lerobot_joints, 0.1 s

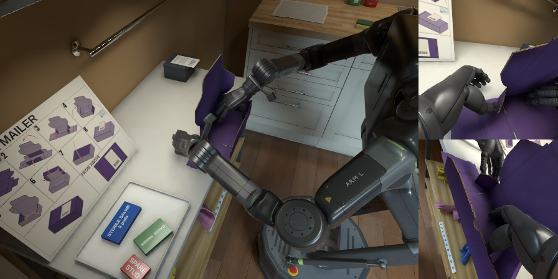R joints 48 27 -63 102 34 -66 23, 480 -32 835, 7 -5 -100, 77 64 2, 96, tips 15 -9 124, 21 102 125, 3 103 125, -13 103 122, -28 101 104. L joints 46 44 -57 83 88 -29 30, 567 139 864, -1 -77 -63, -100 1 0, 54, tips 14 -13 125, 21 -83 125, 4 -82 125, -13 -82 122, -28 -85 109. Torso joints 309. Base. Camera 290 770 1539, 23 -67 -70, -94 -35 2
{"right_j1.pos": 47.6, "right_j2.pos": 27.4, "right_j3.pos": -62.7, "right_j4.pos": 102.3, "right_j5.pos": 33.8, "right_j6.pos": -66.3, "right_j7.pos": 23.1, "right_grip.pos": 100, "right_thumb_x.pos": 14.7, "right_thumb_y.pos": -9.1, "right_thumb_z.pos": 124.0, "right_index_x.pos": 20.8, "right_index_y.pos": 102.0, "right_index_z.pos": 125.2, "right_middle_x.pos": 3.4, "right_middle_y.pos": 103.0, "right_middle_z.pos": 125.4, "right_ring_x.pos": -12.7, "right_ring_y.pos": 102.9, "right_ring_z.pos": 121.8, "right_little_x.pos": -28.3, "right_little_y.pos": 101.3, "right_little_z.pos": 103.8, "left_j1.pos": 45.7, "left_j2.pos": 43.8, "left_j3.pos": -56.6, "left_j4.pos": 82.6, "left_j5.pos": 88.0, "left_j6.pos": -28.8, "left_j7.pos": 29.9, "left_grip.pos": 57, "left_thumb_x.pos": 14.4, "left_thumb_y.pos": -12.9, "left_thumb_z.pos": 124.6, "left_index_x.pos": 20.8, "left_index_y.pos": -82.6, "left_index_z.pos": 125.2, "left_middle_x.pos": 4.1, "left_middle_y.pos": -82.3, "left_middle_z.pos": 125.1, "left_ring_x.pos": -12.6, "left_ring_y.pos": -82.4, "left_ring_z.pos": 121.9, "left_little_x.pos": -27.7, "left_little_y.pos": -84.6, "left_little_z.pos": 109.1, "t1.pos": 308.5, "forward.pos": 0.0, "left.pos": 0.0, "turn_left.pos": 0.0}

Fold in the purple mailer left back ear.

{"right_j1.pos": 47.3, "right_j2.pos": 27.2, "right_j3.pos": -63.0, "right_j4.pos": 101.5, "right_j5.pos": 33.8, "right_j6.pos": -66.3, "right_j7.pos": 23.2, "right_grip.pos": 86, "right_thumb_x.pos": 20.1, "right_thumb_y.pos": -4.9, "right_thumb_z.pos": 125.5, "right_index_x.pos": 20.6, "right_index_y.pos": 101.8, "right_index_z.pos": 125.2, "right_middle_x.pos": 1.8, "right_middle_y.pos": 103.6, "right_middle_z.pos": 126.0, "right_ring_x.pos": -12.7, "right_ring_y.pos": 102.4, "right_ring_z.pos": 121.9, "right_little_x.pos": -28.2, "right_little_y.pos": 101.4, "right_little_z.pos": 103.7, "left_j1.pos": 42.9, "left_j2.pos": 42.7, "left_j3.pos": -55.5, "left_j4.pos": 84.5, "left_j5.pos": 89.6, "left_j6.pos": -25.8, "left_j7.pos": 30.1, "left_grip.pos": 58, "left_thumb_x.pos": 14.4, "left_thumb_y.pos": -11.6, "left_thumb_z.pos": 124.9, "left_index_x.pos": 20.8, "left_index_y.pos": -82.7, "left_index_z.pos": 125.2, "left_middle_x.pos": 4.1, "left_middle_y.pos": -81.9, "left_middle_z.pos": 125.4, "left_ring_x.pos": -12.6, "left_ring_y.pos": -82.4, "left_ring_z.pos": 121.8, "left_little_x.pos": -27.7, "left_little_y.pos": -85.2, "left_little_z.pos": 109.4, "t1.pos": 308.2, "forward.pos": 0.0, "left.pos": -0.1, "turn_left.pos": 0.0}
